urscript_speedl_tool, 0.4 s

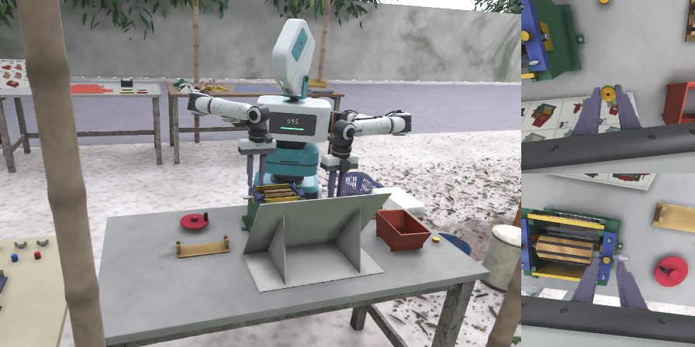R 11 555 1282, 0 100 0, -96 0 -29, 30. L 307 591 1259, 0 100 0, 94 0 34, 25. Base. Camera 748, 2 37 93, 100 -5 0

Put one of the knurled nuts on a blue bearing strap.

speedl(in_tool([-0.120, 0.111, 0.068, 0.00, 0.00, 0.00]), a=5) # right
rq_move(194) # right
speedl(in_tool([0.085, -0.117, -0.077, 0.01, 0.01, -1.23]), a=5) # left
rq_move(254) # left
set_base([0.000, 0.000, 0.000])
